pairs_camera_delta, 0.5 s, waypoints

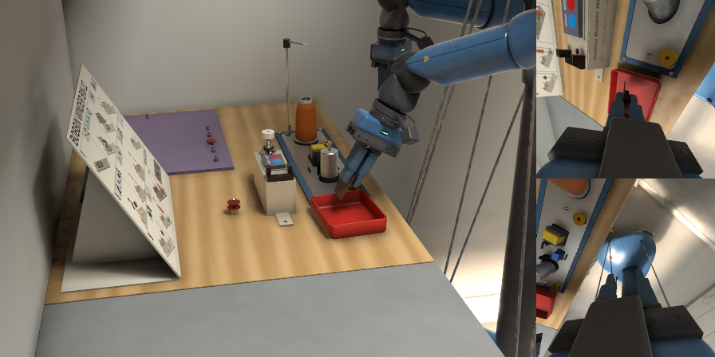R 271 -183 1689, 2 92 40, 60 -33 72, 36. L 155 -2 1428, -46 84 27, 87 36 35, 12. Base. Camera 1480, -3 -91 -41

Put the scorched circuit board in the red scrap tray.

R: position x=-1 y=+1 z=-1 rotation rx=+0.1 ry=+0.0 rz=-0.1 | L: position x=+0 y=+8 z=+3 rotation rx=-0.4 ry=-6.3 rz=-2.4 grip=-3 | base forward=+0 left=+0 turn_left=+0.0
